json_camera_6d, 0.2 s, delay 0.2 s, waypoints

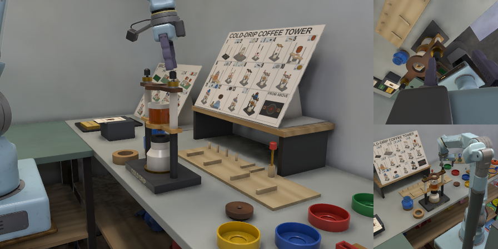R -34 -148 811, 17 96 20, -8 22 -97, 64. Camera 1146, 0 -98 -21
{"arm": {"position": [-0.034, -0.148, 0.811], "rotation": [0.981, -0.153, -0.116, -0.082, 0.217, -0.973], "gripper": 0.064}}

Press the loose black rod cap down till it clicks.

{"arm": {"position": [-0.034, -0.141, 0.809], "rotation": [0.997, 0.018, -0.081, -0.083, 0.218, -0.973], "gripper": 0.064}}
